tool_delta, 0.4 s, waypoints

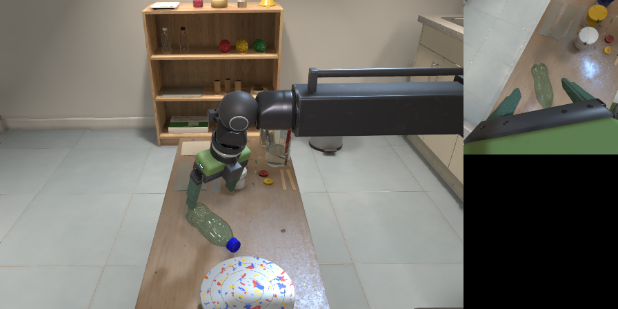R -53 512 724, -24 92 30, 78 0 62, 100. Camera 644, -1 49 87, 100 1 0

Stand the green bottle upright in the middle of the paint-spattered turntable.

R483500541500499500500
